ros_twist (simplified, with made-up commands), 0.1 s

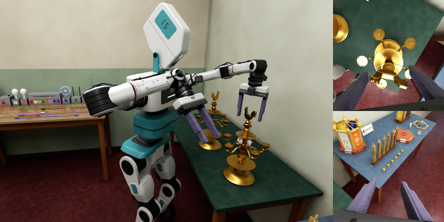R 475 -264 425, 69 -16 -71, -23 -97 0, 59. L 525 161 382, 0 0 -100, 99 -16 0, 98. Base. Camera 681 -860 741, -52 78 -34, 83 56 2

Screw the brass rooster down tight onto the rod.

right_twist: {linear: {x: 0.000, y: 0.000, z: 0.000}, angular: {x: 0.00, y: 0.00, z: 0.00}}
right_gripper: {position: 0.059}
left_twist: {linear: {x: 0.000, y: 0.000, z: 0.000}, angular: {x: 0.00, y: 0.00, z: 0.65}}
left_gripper: {position: 0.098}
cmd_vel: {linear: {x: 0.000, y: 0.000}, angular: {z: 0.00}}
